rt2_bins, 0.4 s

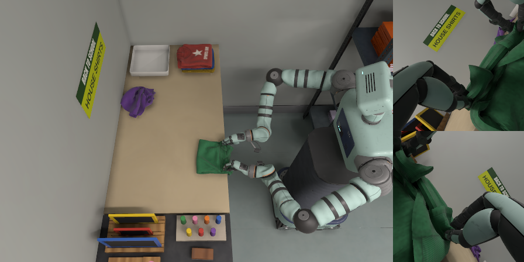R 628 -73 831, 70 -5 -71, 70 21 68, 1, tips 14 28 105, 16 42 105, 7 41 106. L 627 70 836, 71 -5 -71, -66 30 -69, 1, tips 13 -30 106, 18 -43 106, 7 -43 106. Base. Camera 755 631 2129, 1 -52 -86, -100 0 -1

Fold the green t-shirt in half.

0 129 128 123 128 128 128 255 128 128 128 128 128 128 128 128 128 128 128 128 128 128 128 255 128 128 128 128 128 128 128 128 128 128 128 128
